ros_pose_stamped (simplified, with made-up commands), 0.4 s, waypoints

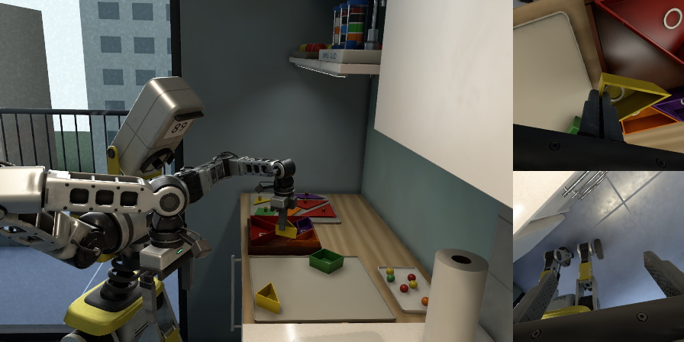R 312 -255 234, 0 0 -100, 0 -100 0, 110. L 298 434 116, 1 5 -100, 5 100 5, 2. Base. Camera 736 -854 697, -37 89 -27, 92 39 2
right_pose: {position: {x: 0.3119, y: -0.2545, z: 0.2341}, orientation: {x: -1.000, y: 0.000, z: 0.000, w: 0.001}}
right_gripper: {position: 0.1100}
left_pose: {position: {x: 0.2979, y: 0.4338, z: 0.1158}, orientation: {x: 0.024, y: 0.999, z: 0.024, w: 0.002}}
left_gripper: {position: 0.0020}
base: {forward: 0.0000, left: 0.0000, turn_left: 0.000}

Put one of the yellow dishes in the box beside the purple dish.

right_pose: {position: {x: 0.3120, y: -0.2545, z: 0.2345}, orientation: {x: -1.000, y: 0.000, z: 0.000, w: 0.000}}
left_pose: {position: {x: 0.2771, y: 0.5615, z: 0.0988}, orientation: {x: 0.171, y: 0.985, z: 0.028, w: 0.003}}
left_gripper: {position: 0.0004}
